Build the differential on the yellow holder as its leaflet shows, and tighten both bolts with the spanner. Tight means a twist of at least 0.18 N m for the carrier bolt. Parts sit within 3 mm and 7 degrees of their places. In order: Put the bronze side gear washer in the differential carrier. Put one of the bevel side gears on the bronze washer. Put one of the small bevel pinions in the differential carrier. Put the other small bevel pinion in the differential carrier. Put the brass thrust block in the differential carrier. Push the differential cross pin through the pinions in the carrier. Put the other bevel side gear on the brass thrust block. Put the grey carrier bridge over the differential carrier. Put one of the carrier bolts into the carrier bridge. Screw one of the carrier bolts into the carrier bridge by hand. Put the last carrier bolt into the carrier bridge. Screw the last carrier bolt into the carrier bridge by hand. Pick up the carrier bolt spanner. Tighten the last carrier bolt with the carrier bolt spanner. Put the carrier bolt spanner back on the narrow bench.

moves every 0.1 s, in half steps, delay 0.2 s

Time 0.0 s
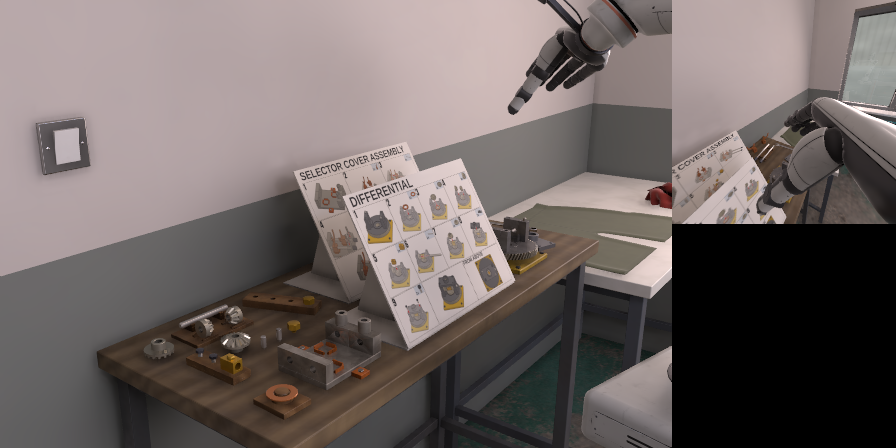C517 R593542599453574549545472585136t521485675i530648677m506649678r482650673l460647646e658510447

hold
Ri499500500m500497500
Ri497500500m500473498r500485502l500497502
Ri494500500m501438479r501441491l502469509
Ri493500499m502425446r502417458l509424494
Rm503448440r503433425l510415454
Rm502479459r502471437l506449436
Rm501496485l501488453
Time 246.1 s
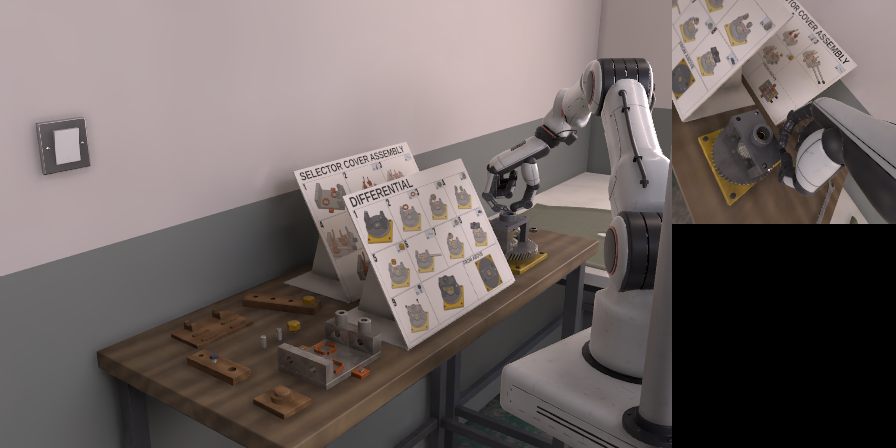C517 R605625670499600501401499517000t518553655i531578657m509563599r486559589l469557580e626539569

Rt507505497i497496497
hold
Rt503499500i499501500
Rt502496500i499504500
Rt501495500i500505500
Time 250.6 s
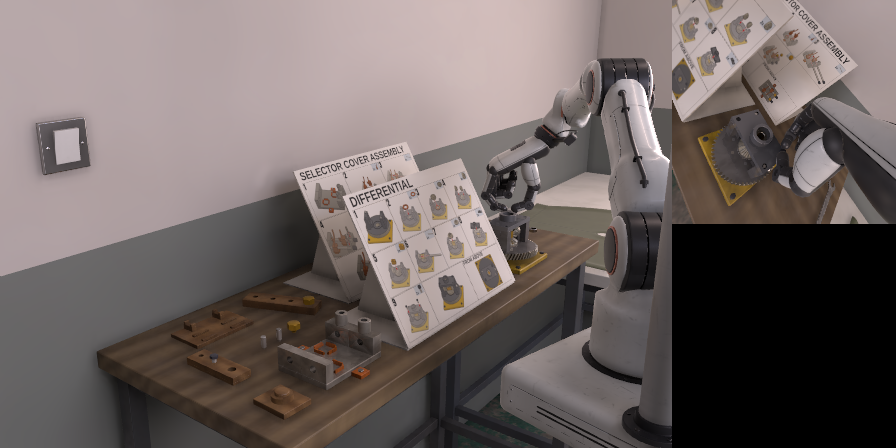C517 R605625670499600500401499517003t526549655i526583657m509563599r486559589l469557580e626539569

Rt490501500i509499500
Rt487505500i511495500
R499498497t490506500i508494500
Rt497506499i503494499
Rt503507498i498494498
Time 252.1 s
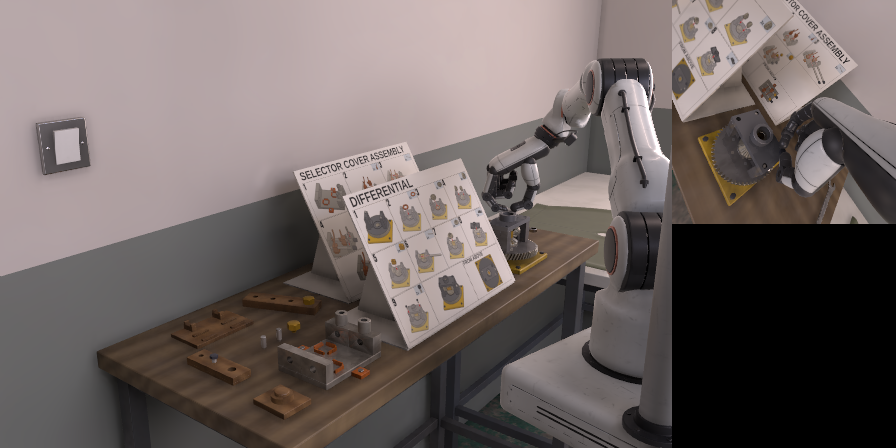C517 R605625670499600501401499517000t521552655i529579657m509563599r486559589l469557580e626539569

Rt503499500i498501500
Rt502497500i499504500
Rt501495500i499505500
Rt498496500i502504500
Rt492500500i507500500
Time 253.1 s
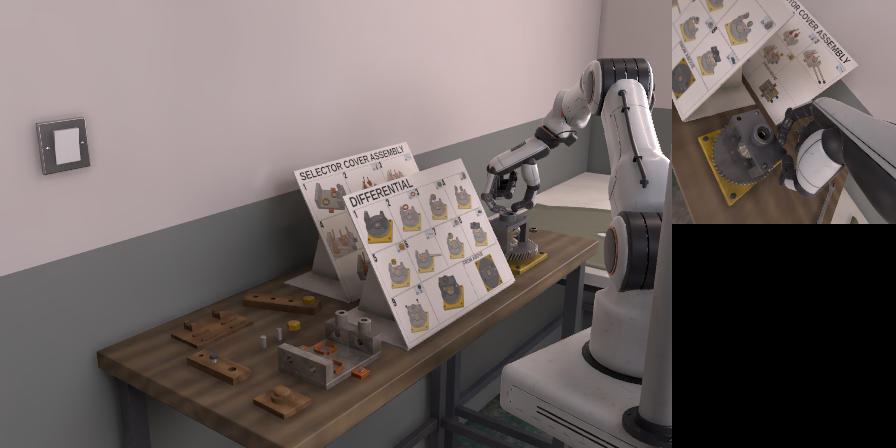C517 R605625670499600501401499517000t511554654i538578656m509563599r486559589l469557580e626539569

Rt506507499i496494498
Rt506504499i497497499
Ri497497498
Rt507503498i496497498
Rt508503497i496497497
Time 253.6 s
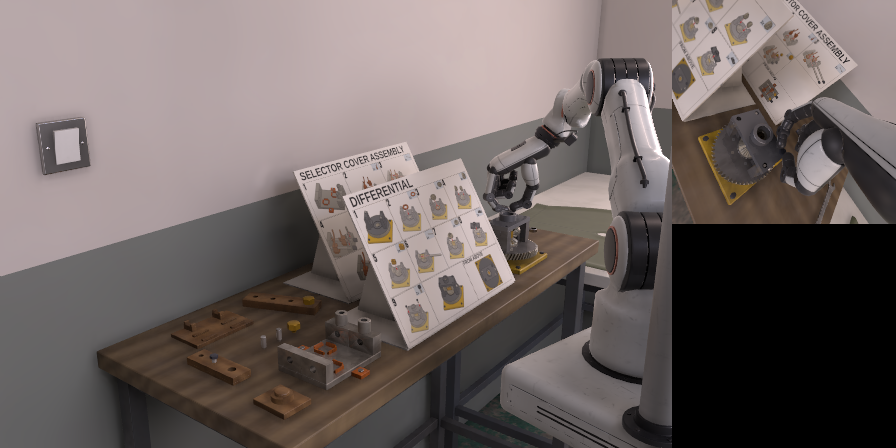C517 R605625670499600501401499517000t514555655i535576657m509563599r486559589l469557580e626539569

Rt508504497i495497497
Rt508504497i495497497
Rt508505497i496496497
hold
Rt505506498
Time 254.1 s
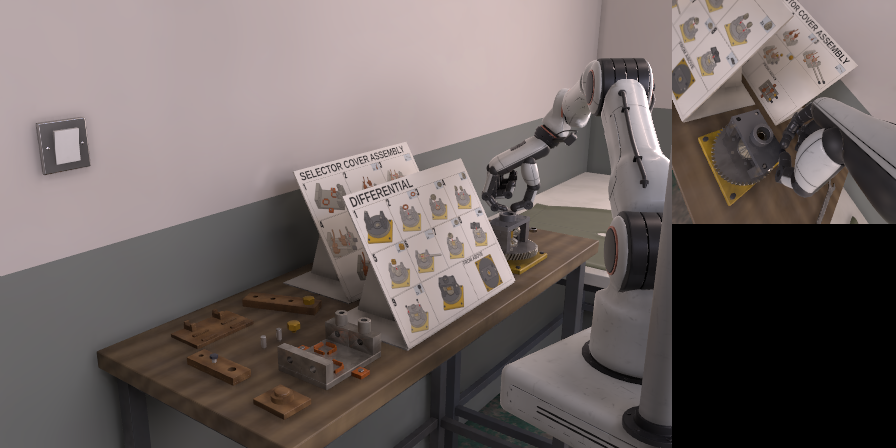C517 R605625670499600501401499517000t522552655i527579657m509563599r486559589l469557580e626539569

Rt502498500i499503500
Rt502495500i499505500
Rt499495499i500505500
Rt494498500i505502500
Rt489502500i510498500
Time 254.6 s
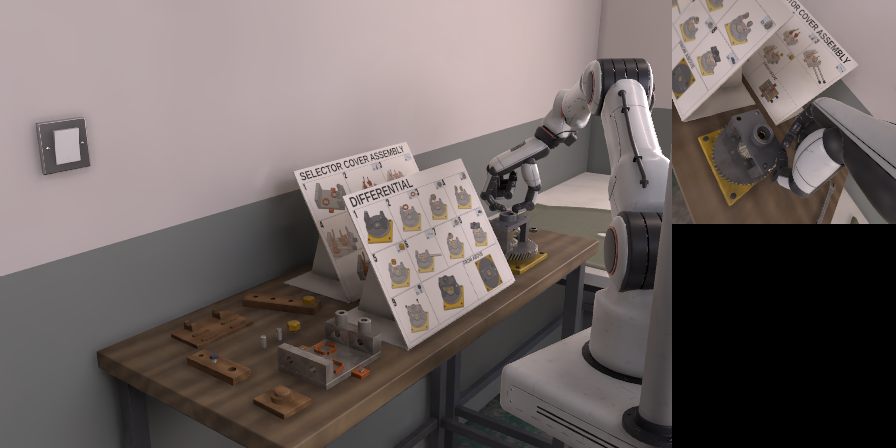C517 R605626670499600500401499517005t525547655i526584657m509563599r486559589l469557580e626539569

Rt488506500i511495500
Rt492507500i507494500
Rt498506499i501494499
Rt504507499i497494498
Rt506507499i495493498
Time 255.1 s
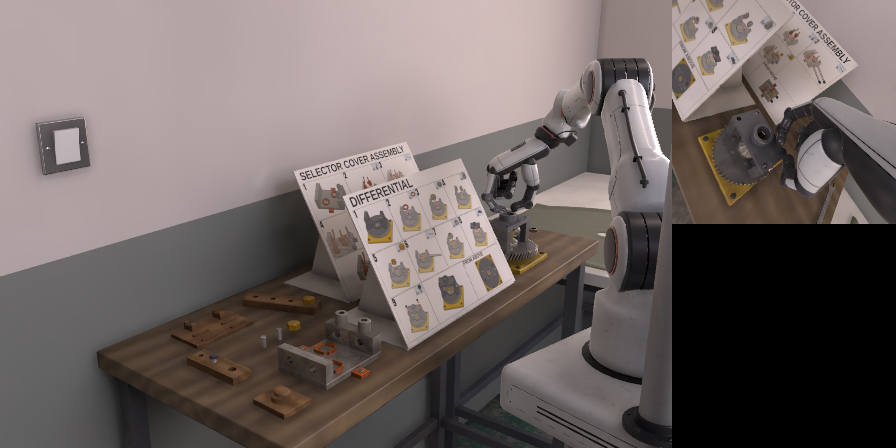C517 R605625670499600501401499517000t511554654i538578656m509563599r486559589l469557580e626539569

Rt506504499i497496499
Ri497497499
Rt507503498i497497498
Rt508504498i496498498
Rt508504497i495497497
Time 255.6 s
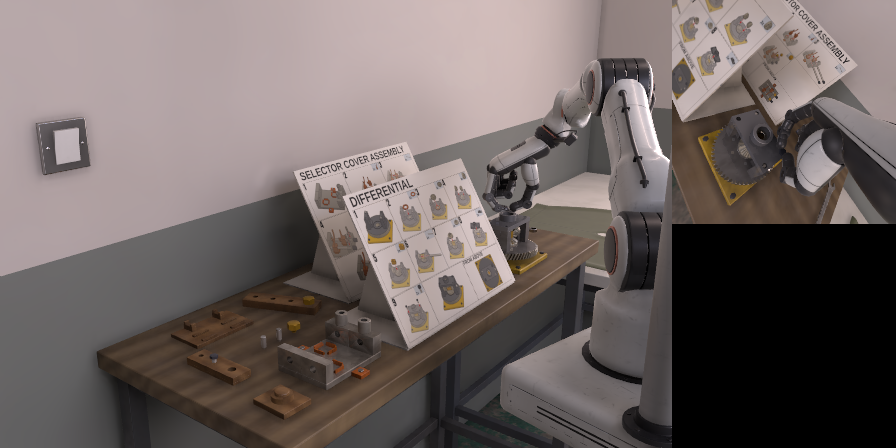C517 R605625670499600501401499517000t514554655i534576657m509563599r486559589l469557580e626539569

Rt508504497i495497497
Rt508504497i496496497
Rt507505497
hold
Rt503499500i499501500
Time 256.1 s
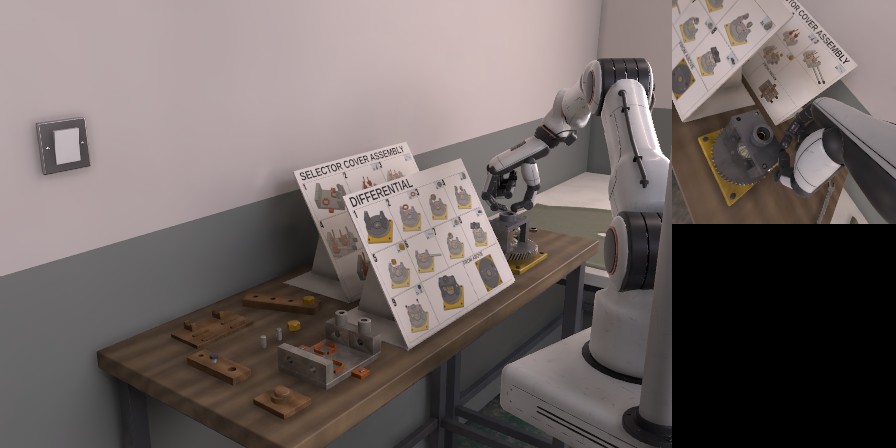C517 R605625670499600501401499517000t523551655i527579657m509563599r486559589l469557580e626539569

Rt502496500i499505500
hold
Rt496497500i503504500
Rt491500500i508500500
Rt487504500i511496500
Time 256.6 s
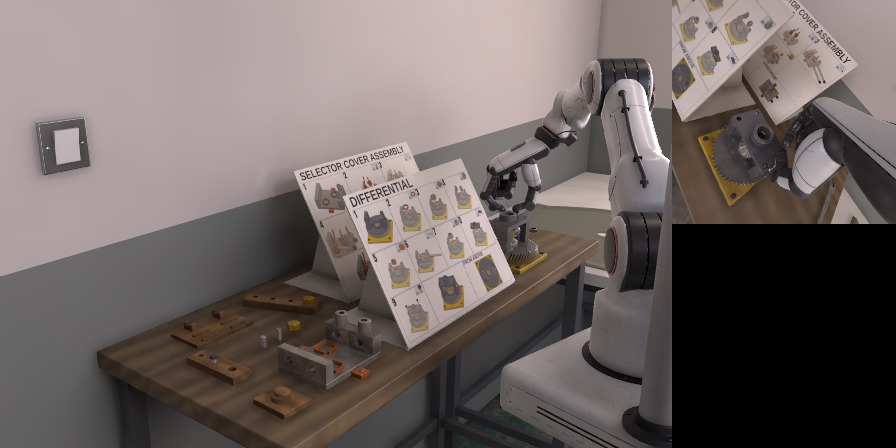C517 R605626670499600500401499517005t525548655i527584657m509563599r486559589l469557580e626539569

Rt489506500i509494500
Rt496506499i504494499
Rt502507499i498494499
Rt505507498i495493498
Rt506505499
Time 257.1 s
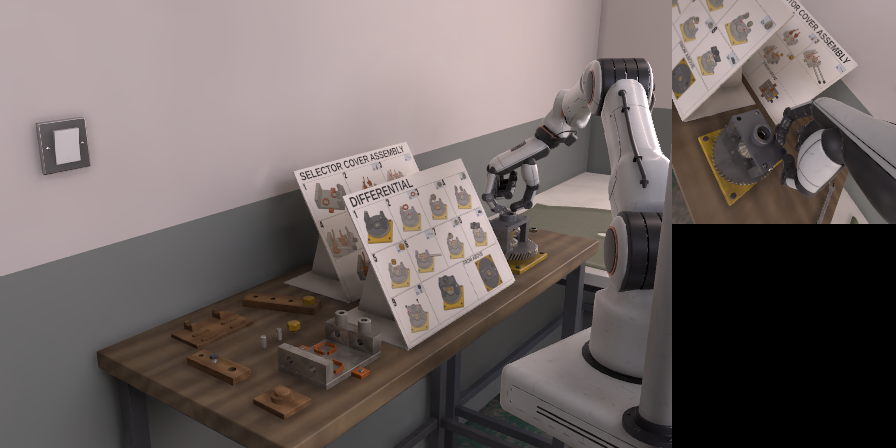C517 R605625670499600501401499517000t512555654i537576656m509563599r486559589l469557580e626539569

hold
Rt507504498i497497498
Rt507503498i496497498
Rt508503497i495498497
Rt508504497i495497497
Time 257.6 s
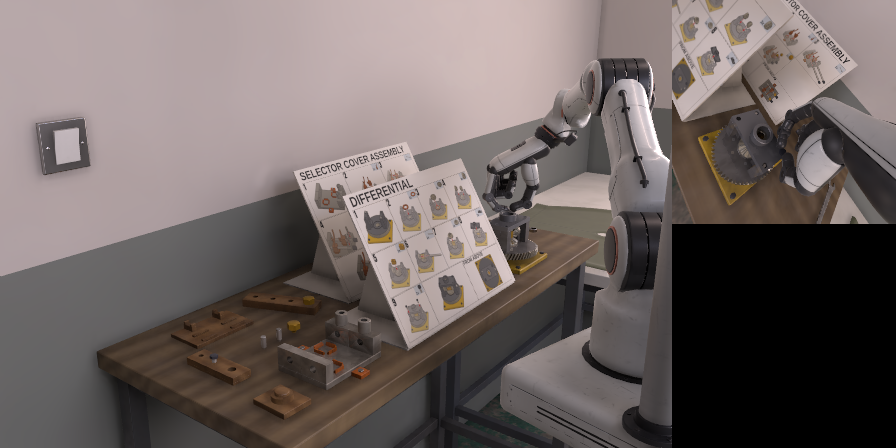C517 R605625670499600501401499517000t515554655i534577657m509563599r486559589l469557580e626539569

Rt508504497i496497497
Rt508505498i497496498
hold
Rt503500500i498501500
Rt502497499i499503499
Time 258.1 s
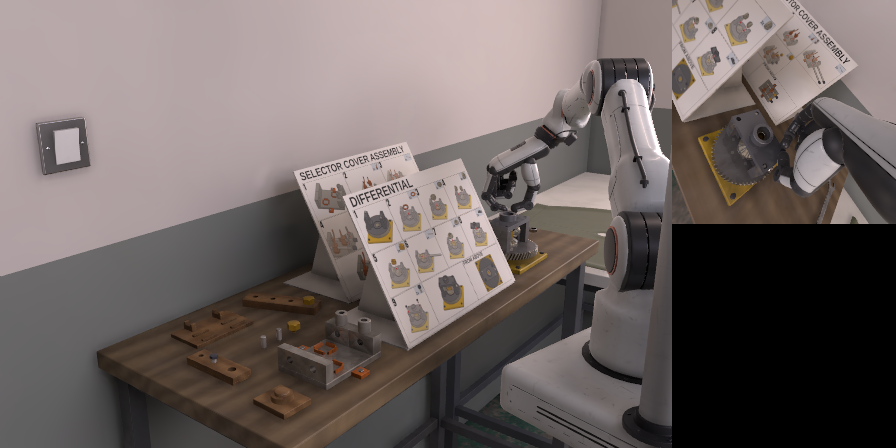C517 R605625670499600501401499517000t524552655i527580657m509563599r486559589l469557580e626539569

Rt501495499i499505500
Rt498496500i501504500
Rt493499500i506501500
Rt488503500i510497500
Rt488506500i511495500
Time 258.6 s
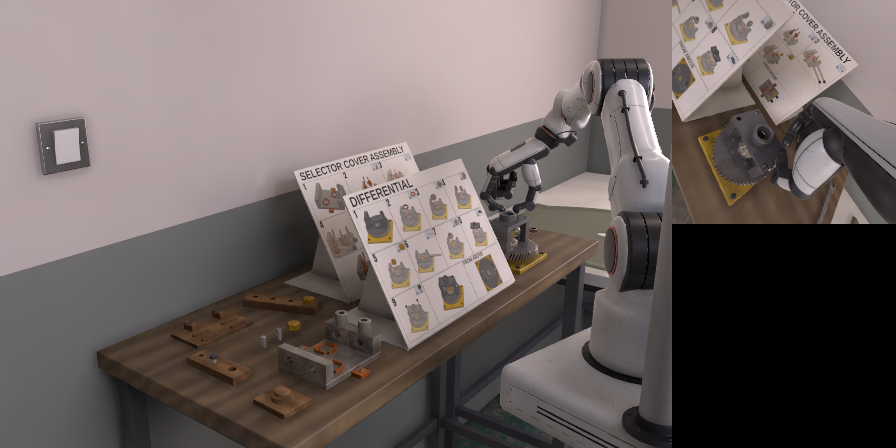C517 R605626670499600500401499517005t523547654i528584657m509563599r486559589l469557580e626539569

Rt493506500i506494500
Rt500506499i501494499
Rt505507499i496493498
Rt506507499i495494498
Rt506504499
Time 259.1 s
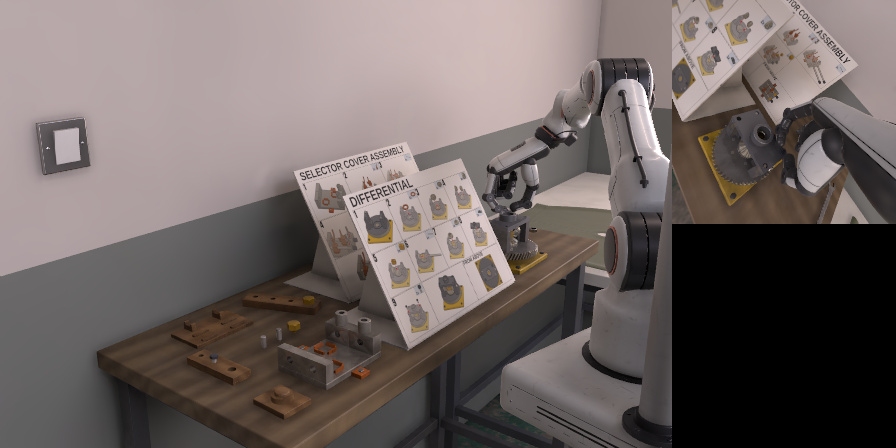C517 R605625670499600501401499517000t513555654i537575656m509563599r486559589l469557580e626539569

Ri497497498
Rt507503498i497497498
Rt508504497i496497497
Rt508504497i495497497
R500500496t508504497i495497497
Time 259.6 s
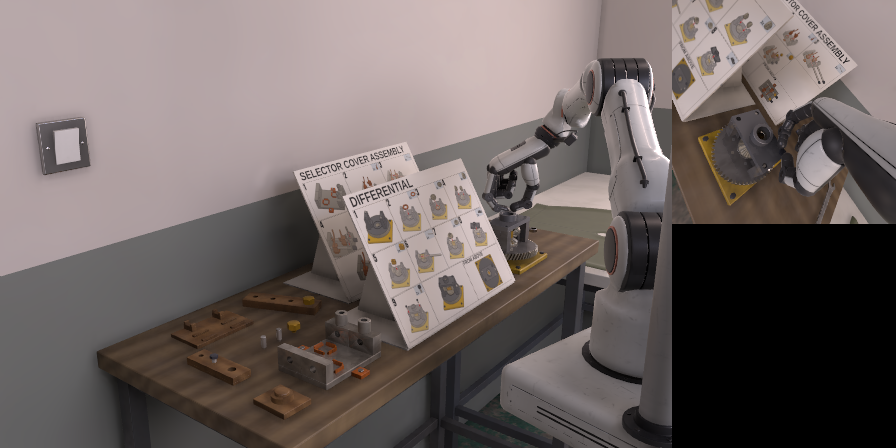C517 R605625670499600501401499517000t517553655i533577657m509563599r486559589l469557580e626539569

Rt507505497i496496497
Rt507505497
Ri499495498
Rt503499500i499502500
Rt502496500i499505500
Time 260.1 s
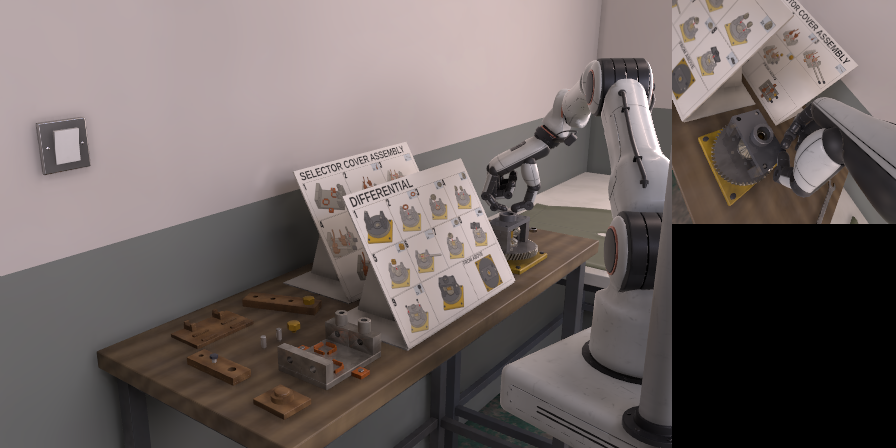C517 R605625670499600501401499517000t524551655i526579657m509563599r486559589l469557580e626539569

Rt500496500
Rt495497500i504503500
Rt490501500i509499500
Rt487505500i511495500
Rt490506500i508494500
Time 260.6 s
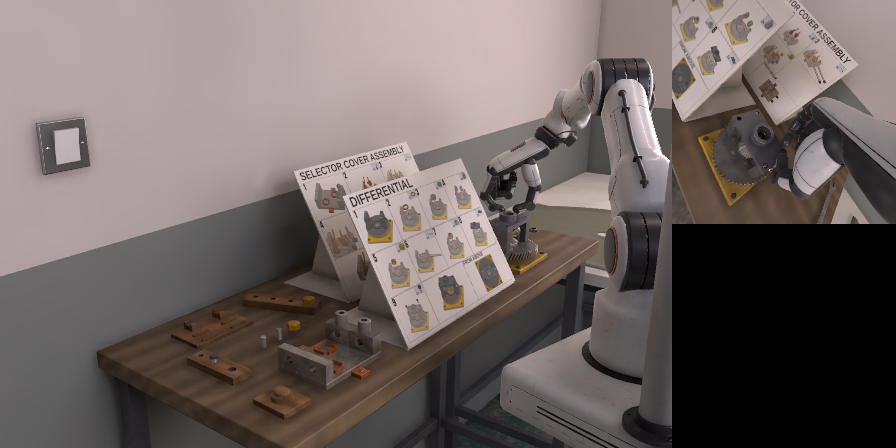C517 R605626670499600501401499517004t518548655i533583657m509563599r486559589l469557580e626539569

Rt497506499i503494499
Rt503507499i498494499
Rt506507498i495493498
R499498497t506505499
Ri497497498
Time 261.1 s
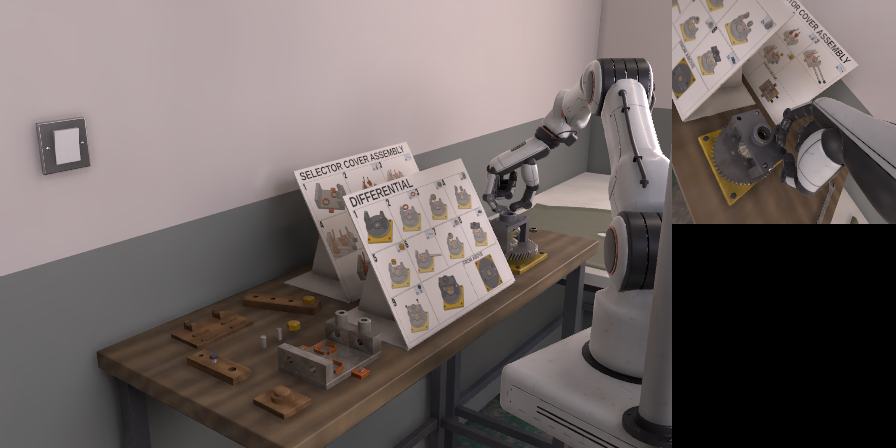C517 R605625670499600501401499517000t513556655i536575656m509563599r486559589l469557580e626539569

Rt507504498i497497498
Rt507503498i496497498
Rt508503497i495497497
Rt508504497i495497497
Rt508505497i496497497
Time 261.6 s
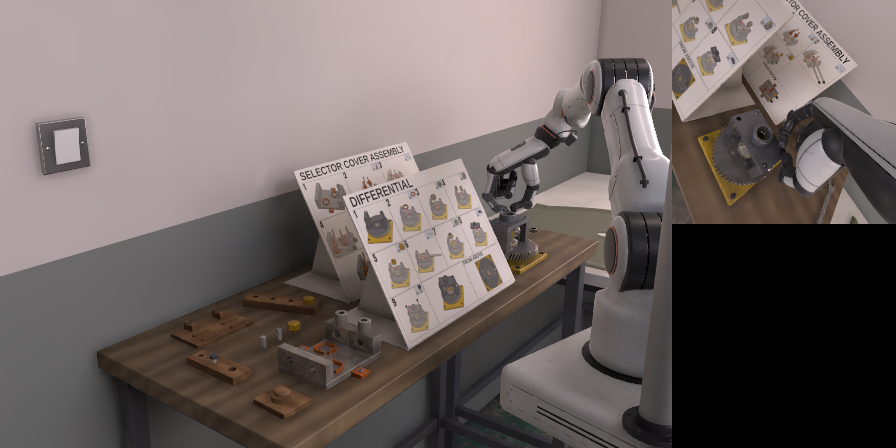C517 R605625670499600501401499517000t517553655i532578657m509563599r486559589l469557580e626539569

Rt507505497i497496497
Rt506505497
Rt503499500i499501500
Rt502497500i499504500
Rt501495499i499505500
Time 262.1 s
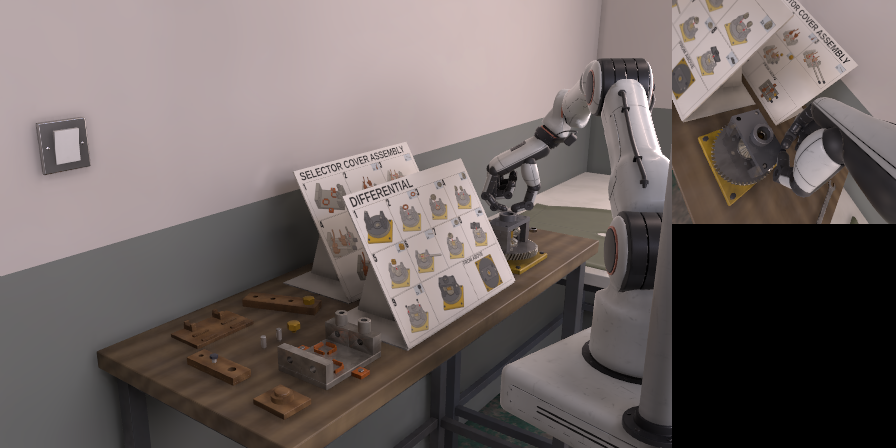C517 R605625670499600501401499517000t525551655i526580656m509563599r486559589l469557580e626539569

Rt497496500i502504500
Rt492500500i507500500
Rt488504500i511496500
Rt489506500i511494500
Rt494506500i505494500
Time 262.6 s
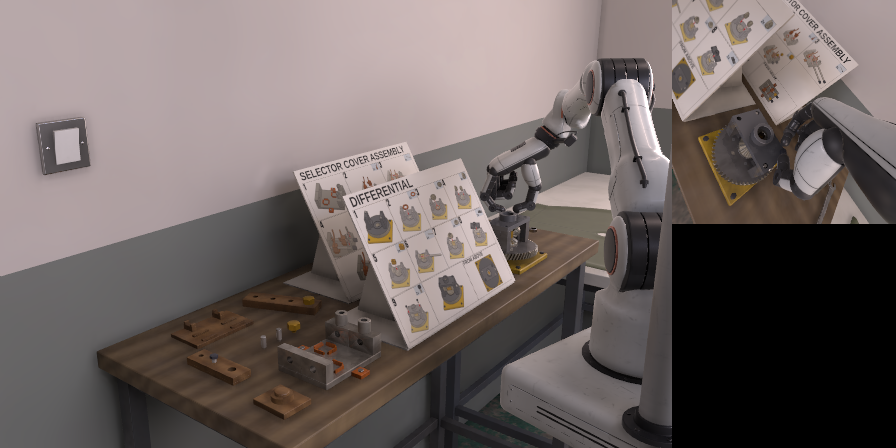C517 R605626670499600501401499517003t517549655i533583657m509563599r486559589l469557580e626539569

Rt501506499i499494499
Rt505507499i495493498
Rt506507499i496494498
Rt506504499i497497499
Ri497497498
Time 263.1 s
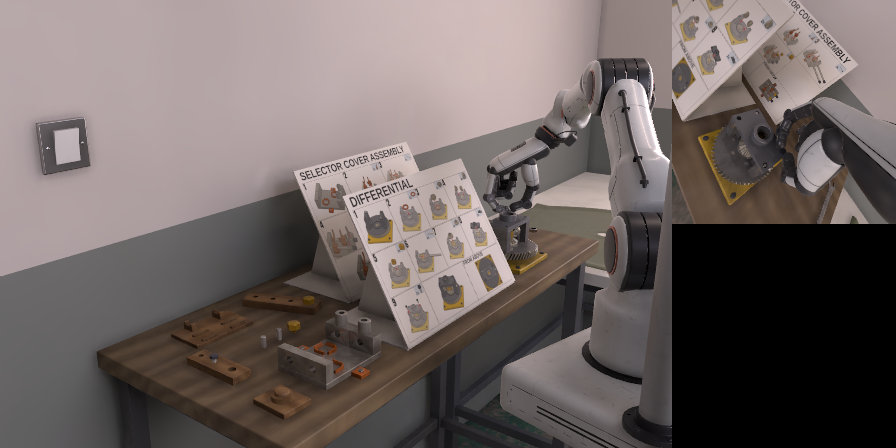C517 R605625670499600501401499517000t513556655i536575656m509563599r486559589l469557580e626539569

Rt507503498i496498498
Rt508503497i496498497
Rt508504497i495497497
Rt508504497i496497497
Rt507505497i496496497
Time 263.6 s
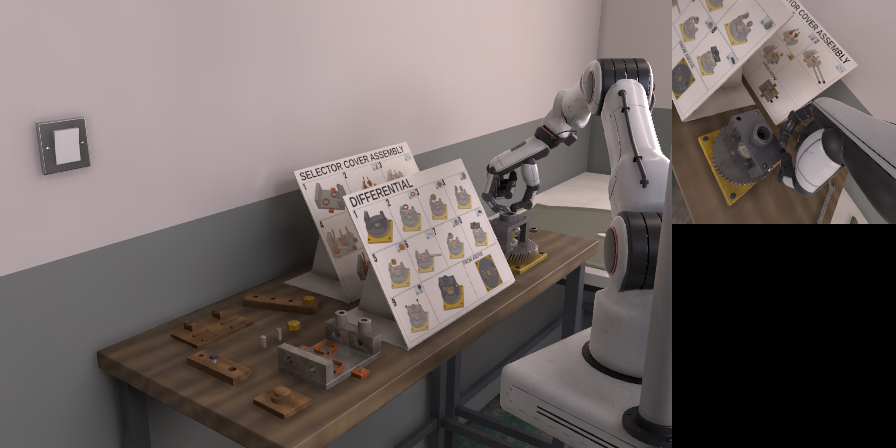C517 R605625670499600501401499517000t519553655i531578657m509563599r486559589l469557580e626539569

Rt507505497
Ri499495498
Rt502498500i499502500
Rt501495500i499505500
Rt499496500i500505500
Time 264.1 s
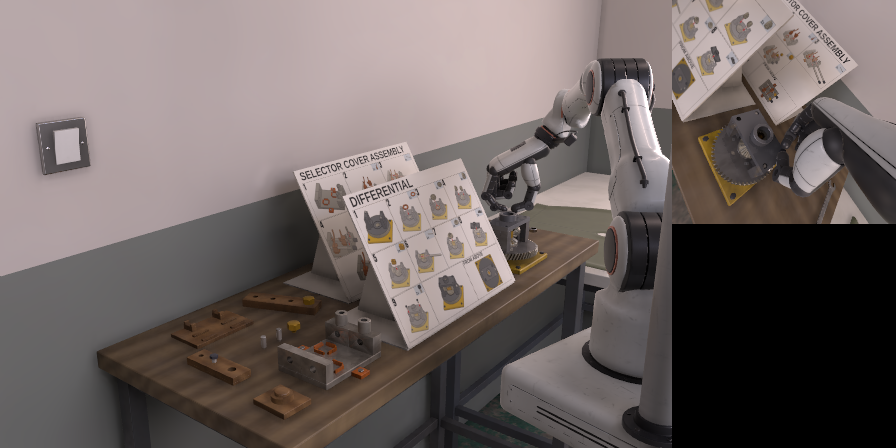C517 R605625670499600500401499517000t525551655i526580656m509563599r486559589l469557580e626539569

Rt494498500i505503500
Rt490502500i510498500
Rt488505500i511495500
Rt492506500i507494500
Rt498506499i501494499
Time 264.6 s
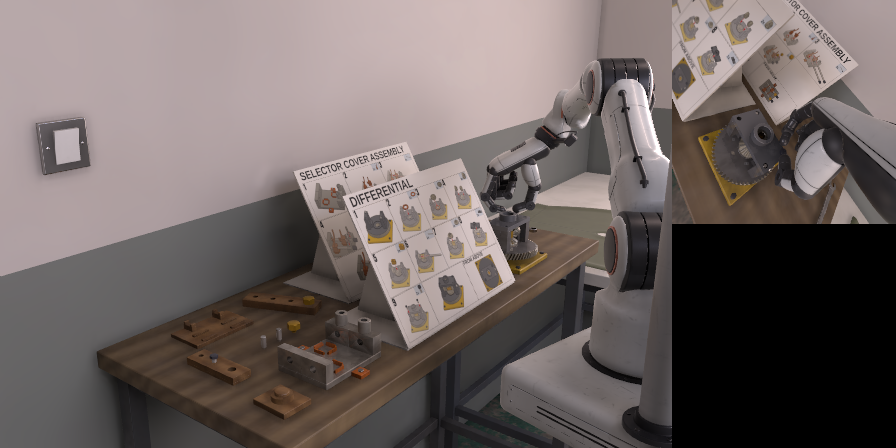C517 R605626670499600501401499517001t515550655i536582657m509563599r486559589l469557580e626539569

Rt504507498i497493498
Rt506507498i496493498
Rt506505499i497496499
Rt506504499i497497499
Rt507504498i496498498
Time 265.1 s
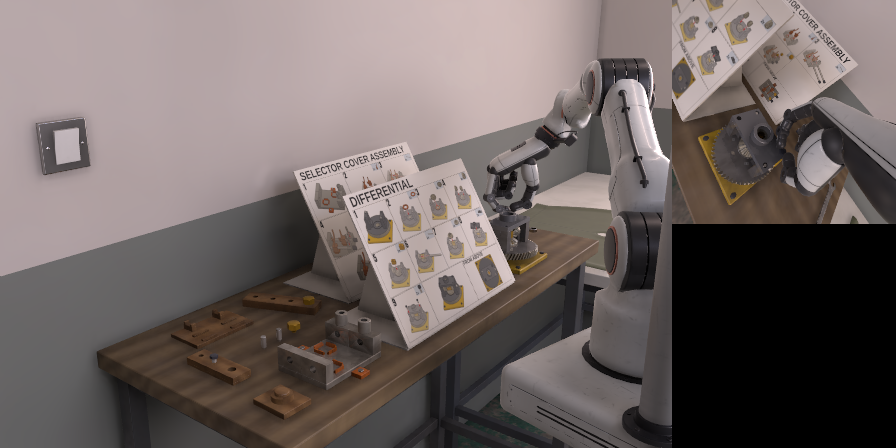C517 R605625670499600501401499517000t513555655i536575656m509563599r486559589l469557580e626539569

Rt508504498i496498498
Rt508504497i495497497
Rt508504497i496497497
Rt508504497i496496497
Rt507505497i497496497
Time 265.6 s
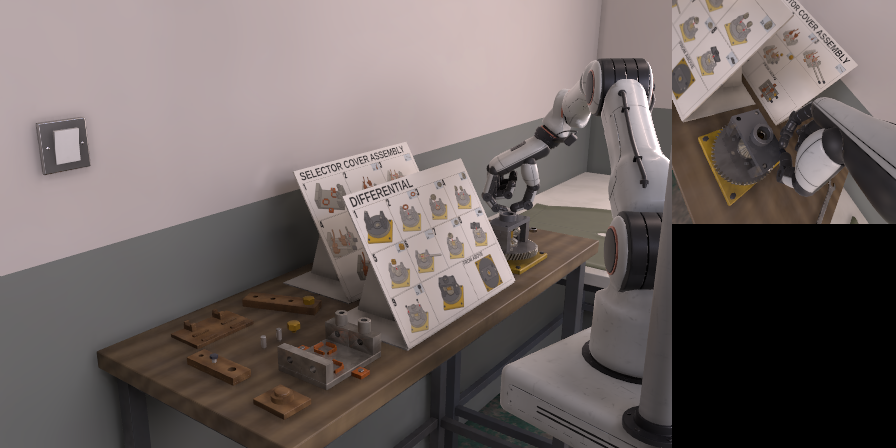C517 R605625670499600501401499517000t520553655i530579657m509563599r486559589l469557580e626539569

hold
Rt502499500i499501500
Rt501496499i499504500
Rt501495499i499505500
Rt497497500i503504500
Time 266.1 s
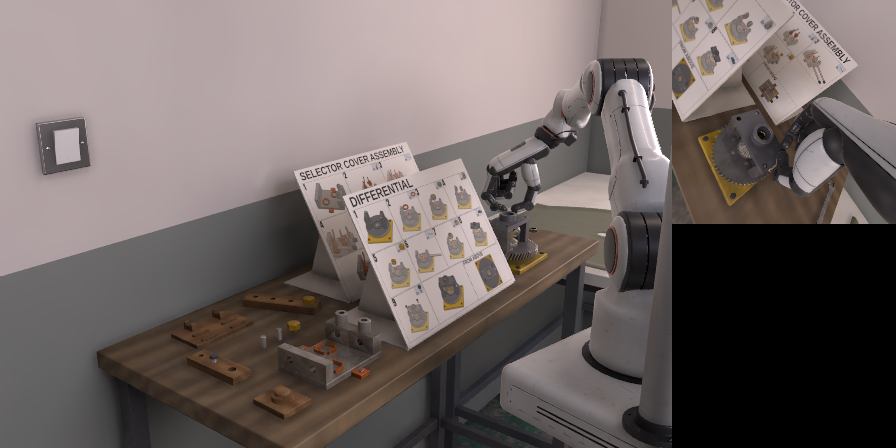C517 R605626670499600500401499517000t525550655i526581657m509563599r486559589l469557580e626539569

Rt491501500i508500500
Rt487504500i511496500
Rt489506500i510494500
Rt496506500i504494500
Rt502507499i498494498
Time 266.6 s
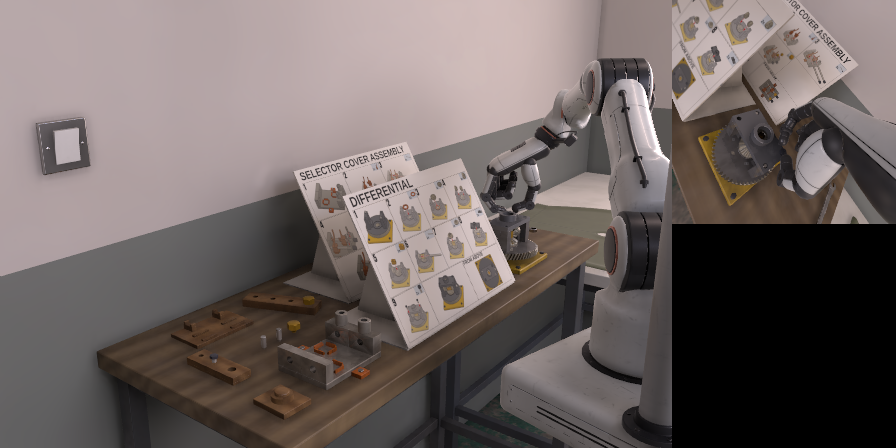C517 R605626670499600501401499517000t512551654i537581657m509563599r486559589l469557580e626539569

Rt506507499i495493498
Rt506505499i496495498
Rt506504499i497497499
Rt507504498i497497498
Rt507504498i496497498
